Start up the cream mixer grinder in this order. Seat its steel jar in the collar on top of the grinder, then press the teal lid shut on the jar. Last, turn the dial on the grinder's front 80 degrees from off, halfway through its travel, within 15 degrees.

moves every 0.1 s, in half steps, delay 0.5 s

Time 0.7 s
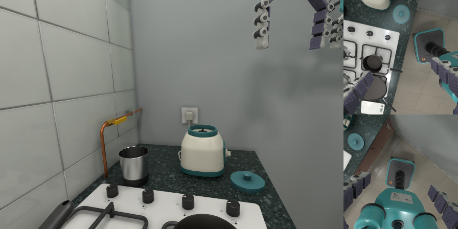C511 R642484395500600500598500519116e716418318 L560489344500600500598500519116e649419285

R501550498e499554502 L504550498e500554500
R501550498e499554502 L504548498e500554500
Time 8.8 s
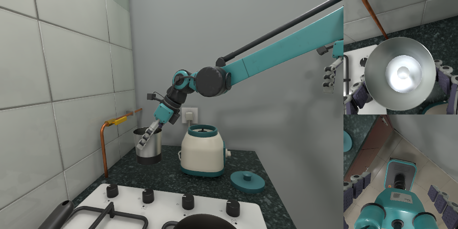C511 R642515395500600500598500519116e717449318 L479551405445582514525500597099e594468330

L609414525500488500500
L621440518502488501500
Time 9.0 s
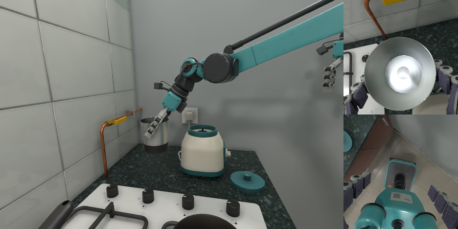C511 R642515395500600500598500519116e717449318 L486542408444582512522500598099e599464329

L629468511500488500500
L619498504500490500500
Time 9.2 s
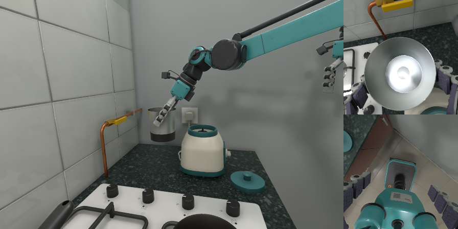C511 R642515395500600500598500519116e717449318 L493533411444582510518500598099e604462328

L600520499500492500500
L567534498
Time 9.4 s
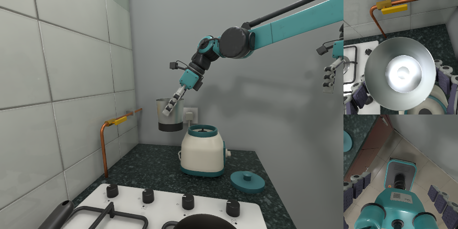C511 R642515395500600500598500519116e717449318 L501525413444582508515500599099e609459327

L536538498
L514528497
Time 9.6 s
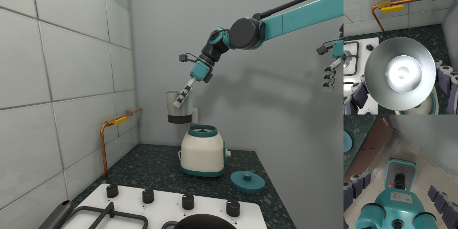C511 R642515395500600500598500519116e717449318 L511520415443582507512500599099e614457325

L507514497
hold
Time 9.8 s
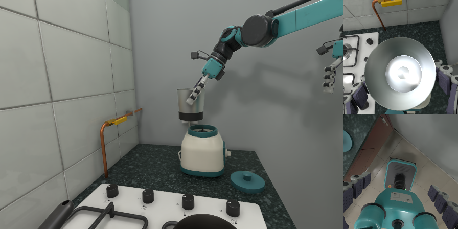C511 R642515395500600500598500519116e717449318 L521521415443582505509500600099e618455323

hold
hold
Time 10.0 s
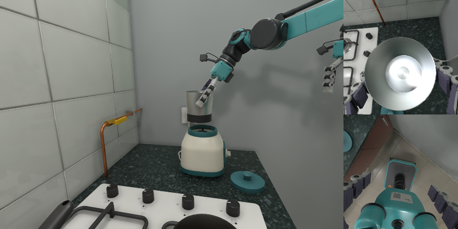C511 R642515395500600500598500519116e716449318 L527524415442581504507500600099e619455322

hold
L504496498
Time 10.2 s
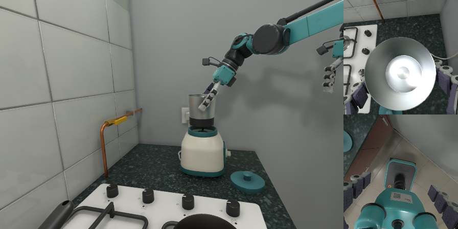C511 R641515395500600500598500519116e716449318 L527527415443582504507500600099e619455323

L507500497
L508504496
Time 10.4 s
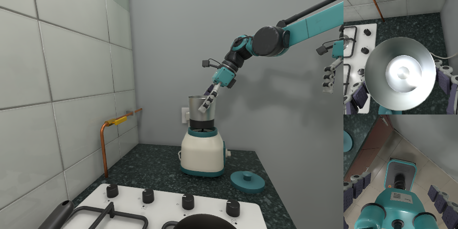C511 R641515395500600500598500519116e717449318 L527527415443582504507500600099e619455323

L507508497
L507508497
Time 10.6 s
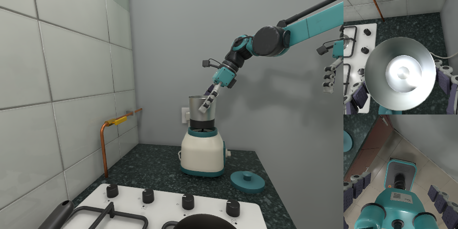C511 R642515395500600500598500519116e717449318 L528527415443582504507500600099e619455323

L504510498
L504510498
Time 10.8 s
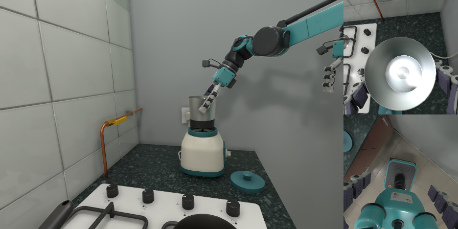C511 R642515395500600500598500519116e717449318 L528528415443582504507500600099e619455323

L504508498
L504508498
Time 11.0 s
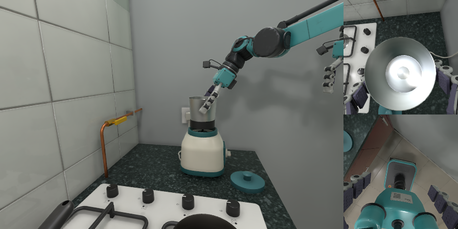C511 R642515395500600500598500519116e717449318 L528529415443582504507500600099e619455323

L504508498
L503510499
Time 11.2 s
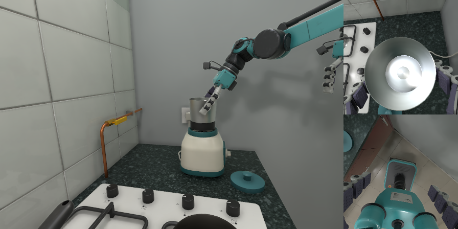C511 R642515395500600500598500519116e717449318 L528530415443582504507500600099e619455323

L501510498
L501508498
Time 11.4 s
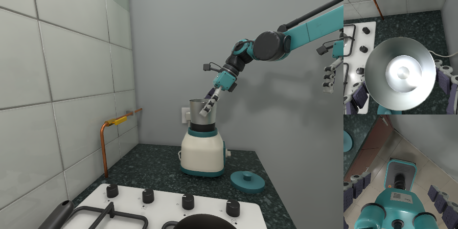C511 R642515395500600500598500519116e717449318 L528531415443582504507500600099e619455323

L502508497
L504508498
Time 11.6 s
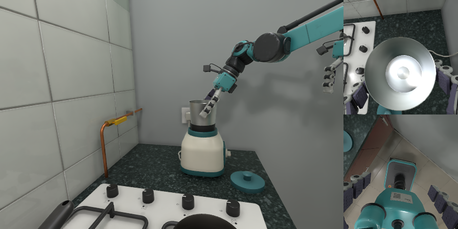C511 R642515395500600500598500519116e717449318 L528532415443582504507500600099e618455323

L504506498
L504494498
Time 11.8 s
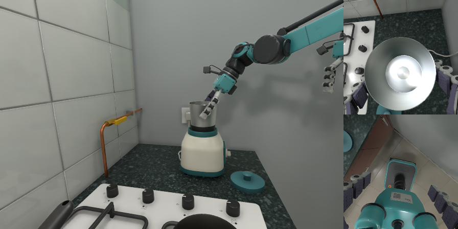C511 R642515395500600500598500519116e717449318 L528534415443582504507500600099e618456324

hold
hold
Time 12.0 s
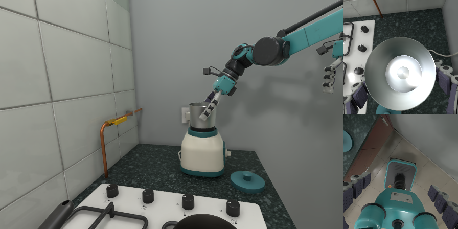C511 R642515395500600500598500519116e717449318 L528535415443582504507500600099e618456324

hold
hold
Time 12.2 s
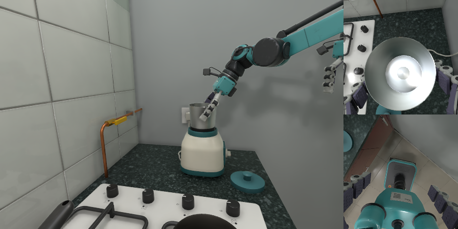C511 R642515395500600500598500519116e717449318 L528535415443582504507500600099e618456324

hold
L504496498500500500517
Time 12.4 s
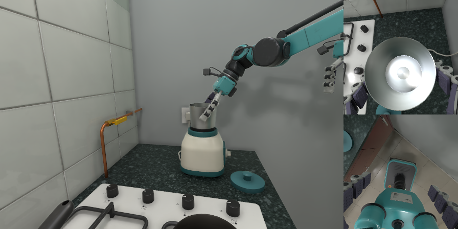C511 R642515395500600500598500519116e716449318 L528535415443582504507500600099e618456324

hold
hold
hold
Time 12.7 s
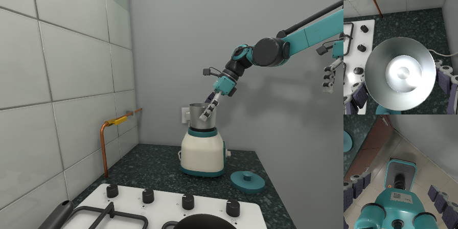C511 R642515395500600500598500519116e717449318 L528535415443582504507500600099e618456324

hold
hold
L506486499
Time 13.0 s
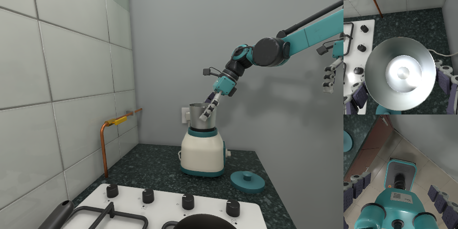C511 R642515395500600500598500519116e717449318 L528535415443582504507500600099e618456324

L512468496
L528444495
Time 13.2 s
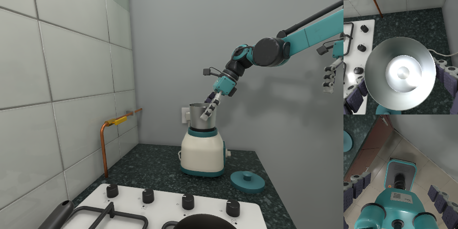C511 R642515395500600500598500519116e717449318 L528535415443582504507500600116e618456324

L547420491499502497500
L567436484498506489500
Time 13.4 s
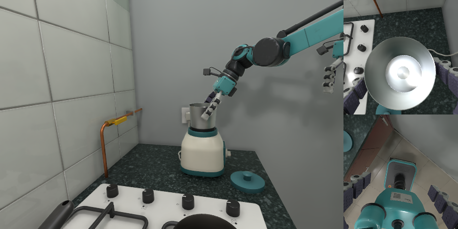C511 R642515395500600500598500519116e716449318 L528535415443582504507500600116e618456324

L583486475494514477500
L592542466492520470500
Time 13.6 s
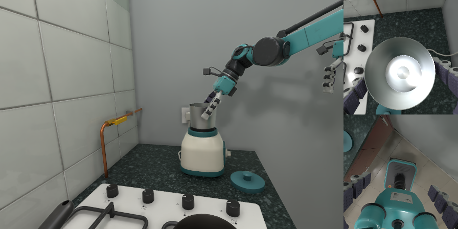C511 R641515395500600500598500519116e716449318 L529533415443582504507500600116e618455324

L589578462491522464500
L585594452490522462460
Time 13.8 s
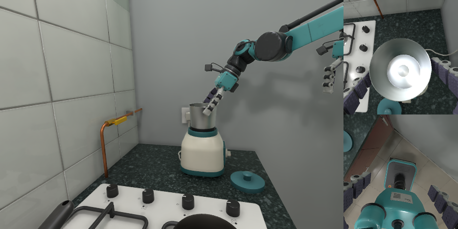C511 R642515395500600500598500519116e716449318 L532528415443582504507500600116e621454321

L575596438490524462460
L566594422490524462460
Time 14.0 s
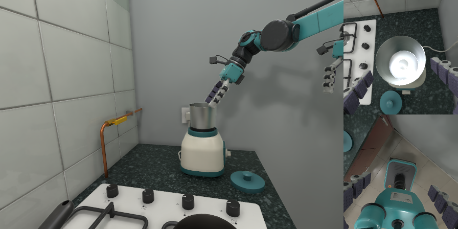C511 R642515395500600500598500519116e716449318 L538524413448585505510501599116e623453318

L560592410490524462460
L553590410490522462477
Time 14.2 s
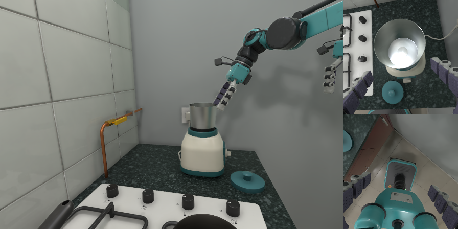C511 R642515395500600500598500519116e716449318 L546530410456590506517502599116e624452315

L548592414491520464500
L535584432493516471500
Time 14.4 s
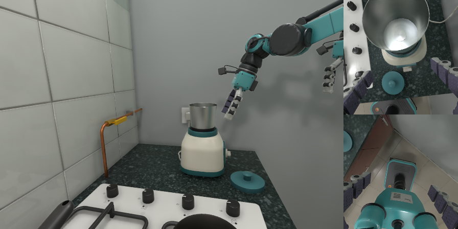C511 R642515395500600500598500519116e716449318 L552539406466594505524503597106e625451313

L522572457
L510550478
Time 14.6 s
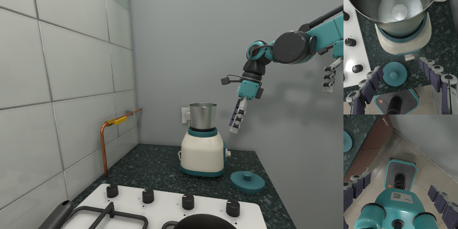C511 R642515395500600500598500519116e716449318 L557547399477597505531503595066e625451311

L506528492
L503510495498500499500
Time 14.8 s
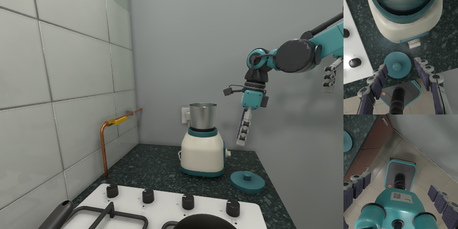C511 R642515395500600500598500519116e716449318 L561555392487599504537501593060e625451310

L502500497
L501496498
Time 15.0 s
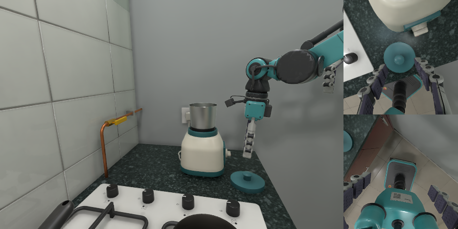C511 R642515395500600500598500519116e716449318 L563562387494600503540500592060e623451311

hold
hold
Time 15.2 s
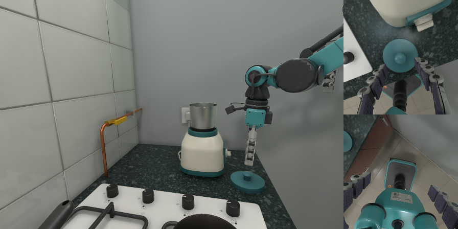C511 R642515395500600500598500519116e716449318 L563565386495600502541500591060e622452312

hold
L501514498
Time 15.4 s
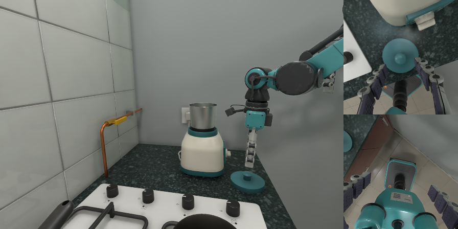C511 R642515395500600500598500519116e716449318 L563566386495600502541500591060e622452313

L501534498
L498552499
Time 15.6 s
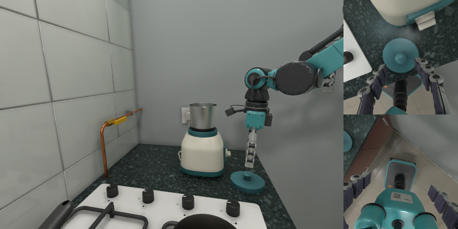C511 R642515395500600500598500519116e716449318 L563565386495600502541500591060e621452313

L498558499
L498552499
L501542498
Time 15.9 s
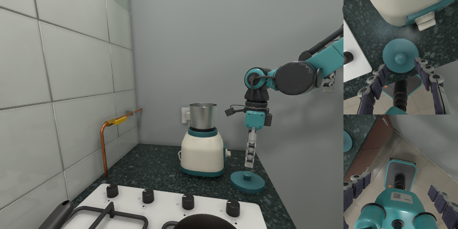C511 R642515395500600500598500519116e716449318 L563566386495600502541500591060e621452313

L501526498
hold
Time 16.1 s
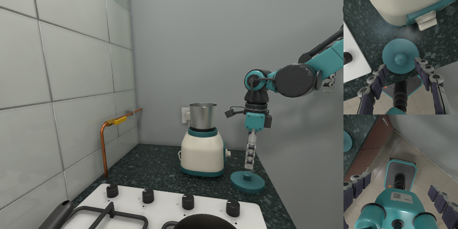C511 R642515395500600500598500519116e716449318 L563569386495600502541500591060e619453316

hold
L503498499500500500460
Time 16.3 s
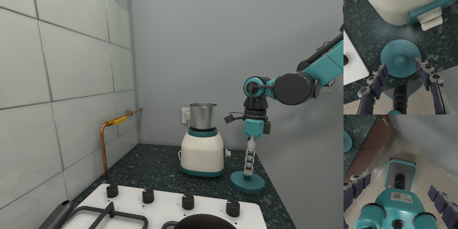C511 R642515395500600500598500519116e716449318 L563574386495600502541500591060e617454319

L503496499500500500460
L503496499500500500460
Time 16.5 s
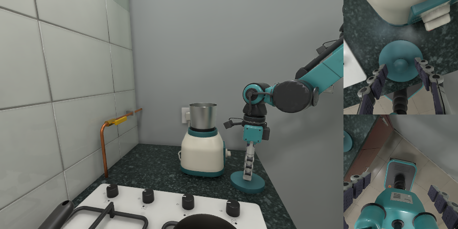C511 R642515395500600500598500519116e716449318 L563578386495600502541500591060e616455320

hold
L502496497502500501460
